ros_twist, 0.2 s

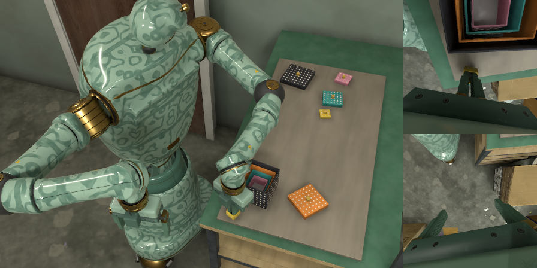R 418 -340 190, 0 1 -100, 87 50 1, 110. L 500 -89 39, 0 -1 -100, 100 -4 0, 6. Camera 927 -596 1121, -48 46 -74, 74 67 -7

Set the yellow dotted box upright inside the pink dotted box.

right_twist: {linear: {x: 0.000, y: 0.000, z: 0.000}, angular: {x: 0.00, y: 0.00, z: 0.00}}
right_gripper: {position: 0.110}
left_twist: {linear: {x: 0.000, y: 0.001, z: 0.155}, angular: {x: 0.00, y: 0.00, z: 0.00}}
left_gripper: {position: 0.010}
